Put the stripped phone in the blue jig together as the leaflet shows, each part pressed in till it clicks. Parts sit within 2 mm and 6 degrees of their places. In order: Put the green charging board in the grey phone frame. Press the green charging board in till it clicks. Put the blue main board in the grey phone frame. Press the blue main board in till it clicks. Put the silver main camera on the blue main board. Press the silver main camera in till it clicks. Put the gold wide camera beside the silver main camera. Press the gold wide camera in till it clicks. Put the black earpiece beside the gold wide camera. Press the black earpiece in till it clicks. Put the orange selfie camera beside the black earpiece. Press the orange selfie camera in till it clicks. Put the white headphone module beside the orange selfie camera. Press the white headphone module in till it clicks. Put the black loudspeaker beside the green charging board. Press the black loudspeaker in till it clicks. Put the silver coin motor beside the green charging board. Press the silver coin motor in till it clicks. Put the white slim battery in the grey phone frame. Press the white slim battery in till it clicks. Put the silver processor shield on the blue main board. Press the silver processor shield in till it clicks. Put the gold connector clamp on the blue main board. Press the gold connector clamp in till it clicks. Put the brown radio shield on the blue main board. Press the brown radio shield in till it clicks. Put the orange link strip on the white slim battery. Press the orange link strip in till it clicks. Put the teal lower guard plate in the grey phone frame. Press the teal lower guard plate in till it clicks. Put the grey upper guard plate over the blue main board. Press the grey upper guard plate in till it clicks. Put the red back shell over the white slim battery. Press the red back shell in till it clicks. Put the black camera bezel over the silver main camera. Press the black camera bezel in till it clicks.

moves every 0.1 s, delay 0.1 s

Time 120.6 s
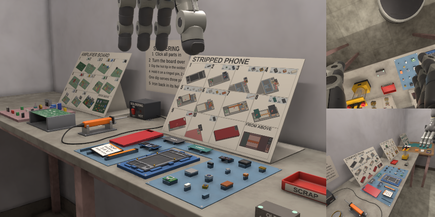C510 R499497369500600500465500594152t500408676i530590678m500590678r470590678e413382381

hold
B505500500
B517500500
B533500500
B545500501
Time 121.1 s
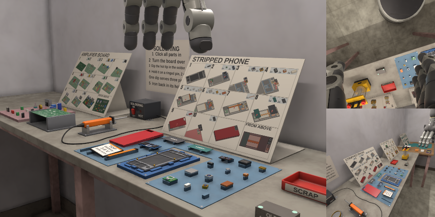C510 R503496370501600500465500594152t500408676i530590678m500590678r470590678e415382382

B550500501
B548500501
B539500501
B526500500
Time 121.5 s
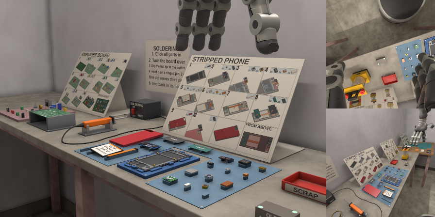C510 R524497378500600500465500594152t500408676i530590678m500590678r470590678e435382390

hold
hold
B500500500
Ri500503499r500503499
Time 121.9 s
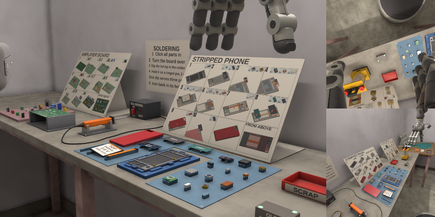C510 R528497380500600500465500594152t500408676i530590678m500590678r470590678e441382392

Ri500513494r500513494
Ri500520490r500520490
Ri500528483r500528483
Ri500522485r500522485
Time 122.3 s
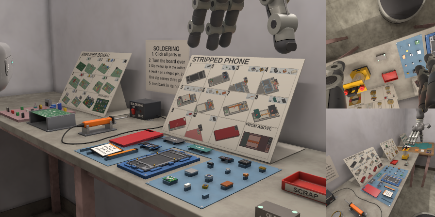C510 R528497380500600500465500594152t500408676i530605671m500590678r470605671e441382392

Ri500512490r500512490
Ri500506494r500506494
Ri500504496r500504496
Rt500501500i500505495m500499500r500505495
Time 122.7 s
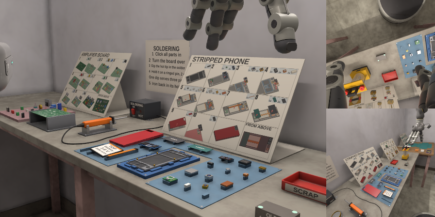C510 R528497380500600500465500594152t500407676i530620662m500590678r470620662e441382392

R500500503500501500500t500509500m500491500
R499500507500504500500t500512500m500488500
R498500510500506500500t500511500m500489500
R498501512500507500500t500509499m500490499
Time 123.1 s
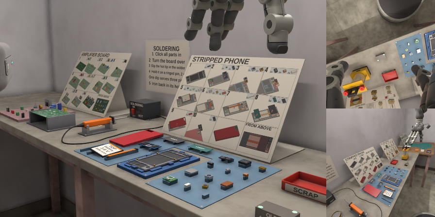C510 R528497382500600500469500595140t500417677i530619662m500580679r470619662e441382392

R498501515500508500500t500508499m500489499
R498501517500509500500t500507499m500489499
R497502518500510500500t500506500m500488500
R496503519500510500500t500507500m500487500
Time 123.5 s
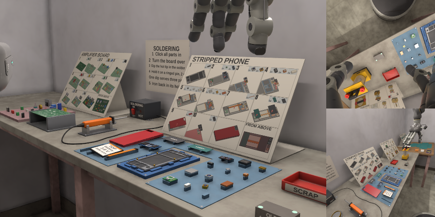C510 R527498389500600500482500598117t500426676i530619662m500567678r470619662e440381394

R495505520500511500500t500508500m500487500
R494506522500512500500t500509500m500488500
R494508523500513500500t500509500m500488497
R494510523501513500500t500509500m500488492
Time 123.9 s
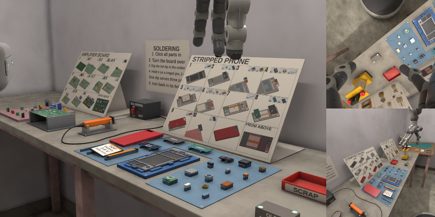C510 R525500398500600499500501600094t500434676i530619662m500552678r470619662e439381397

R493512524501514500500t500509500m500487487
R493513524500514500500t500510500m500487486
R491516524500514500500t500510500m500489490
R491518524500514500500t500510498m500490495
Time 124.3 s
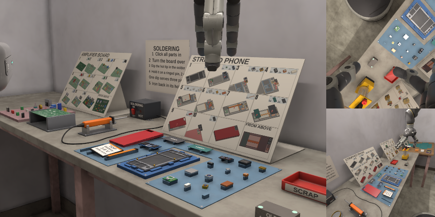C510 R521506409500600500522500598067t500444676i530619662m500534663r470619662e440381400

R491520523500514500500t500512491m500492498
R490522523501514499500t500512487
R490523522501514499500t500512484
R489525521500513500500t500511489m500499500
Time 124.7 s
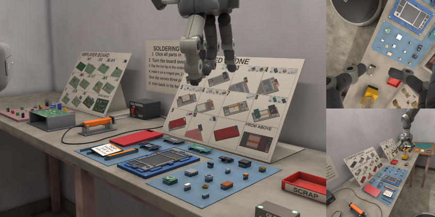C510 R517515419500600500543500590043t500459667i530619662m500525660r470619662e442382404

R489527521500513500500t500509494
R490527520501513500500t500507498
R490527519501512499500t500506500
R490528517500511499500t500497502i500505496m500495498r500505496
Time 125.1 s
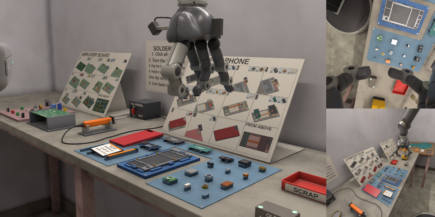C510 R513527428500600500561500580032t500470657i530619662m500525660r470619662e447385410

R490527516500511500500t500502501i500503497m500500501r500503497
R490526515501510500500t500502500i500503497m500501500r500503497
R491525513501509500500i500505496r500505496
R492523511500508499500i500503497r500503497
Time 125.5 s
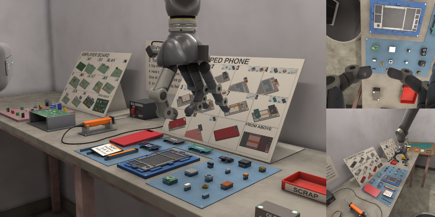C510 R509539435500600500573500568030t500471658i530619662m500524660r470619662e453390417

R494519510500506499500
R494516508500505500500i500505496r500505496
R496511505501504500500i500505496r500505496
R499505502i500508493r500508493
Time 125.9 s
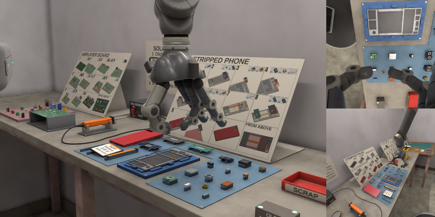C510 R506548439500600499579501561029t500472658i530620662m500525660r470620662e457394422

Ri500504496r500504496
hold
hold
R499502498499507500500
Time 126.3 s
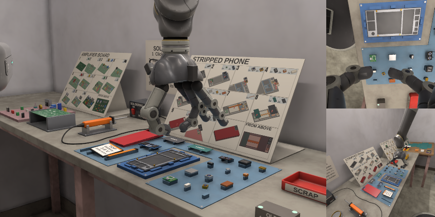C510 R506548440500600500580500560029t500472658i530624657m500525660r470624657e458394423

R497507494499519499500
R495512491500530499500
R495517489500540499500
R496520490499546498500
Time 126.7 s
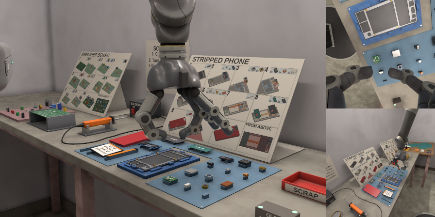C510 R504552437501600499596500529029t500472658i530625657m500525660r470625657e458396425

R496523491499549498500
R496524493500549497500
R497524495500547497500
R498520497500538498500
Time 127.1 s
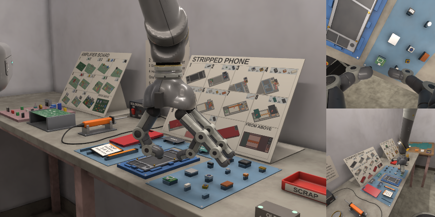C510 R503563433502600497589497455029t500472658i530625657m500525660r470625657e461402434

R499516499500527498500
R500510499500515498500
R500504500500505499500
hold
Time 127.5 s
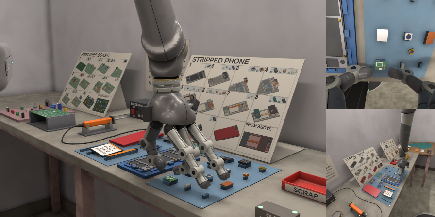C510 R502569432503600496568495426029t500472658i530625657m500525660r470625657e464408440

hold
R500500500t500501500m500499500
R500505499i500498502m500498499r500498502
R500510499500499500500i500495504r500495504
R500509499i500500501m500499500r500500501
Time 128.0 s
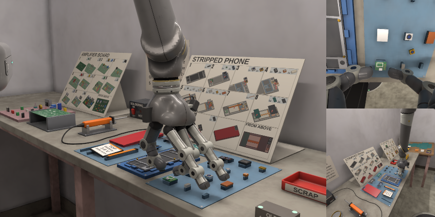C510 R502570432504600496568494427028t500473658i530625657m500525660r470625657e465408440

R500506499i500498502m500499500r500498502
R500503500t500501499i500497503r500497503
Ri500501499r500501499
Ri500499501m500499500r500499501
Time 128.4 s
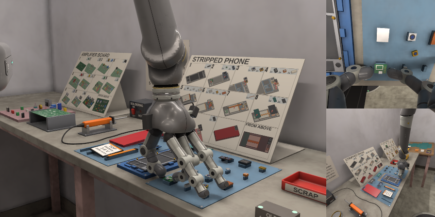C510 R502573432504600496568495427027t500473658i530622659m500523659r470622659e467411439

Rt500503501i500504496m500498501r500504496
Rt500504501m500496501
Rt500504501m500496501
Rt500504500m500495500
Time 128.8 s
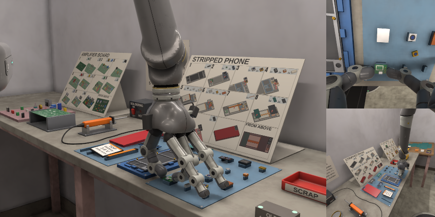C510 R502573432504600496568494427021t500476658i530624657m500521660r470624657e467410439

Rt500504500m500495500
Rt500500499m500498500
Ri500498502m500497498r500498502
Ri500496504r500496504
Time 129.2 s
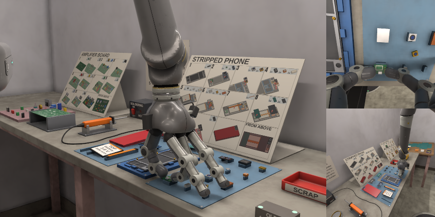C510 R502573432504600496568494427017t500478659i530625657m500518661r470625657e467410439

Rt500502499i500495504m500497498r500495504
Ri500494505r500494505
Ri500495504r500495504
hold
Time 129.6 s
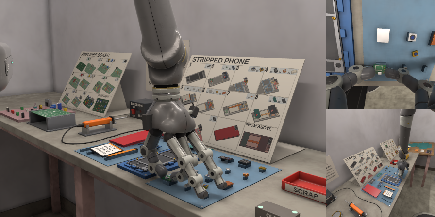C510 R502573432504600496568495427017t500477658i530619662m500518660r470619662e467410439

hold
R500495500
R498491502i500499501r500499501
R490490510
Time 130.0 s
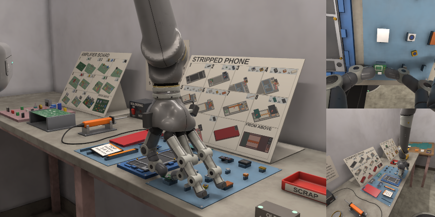C510 R502572432504600496568495427017t500478658i530617663m500518660r470617663e466410439

R481491521500500501500
R473493532501500501500
R469498537501500501500
R471503533501500501500
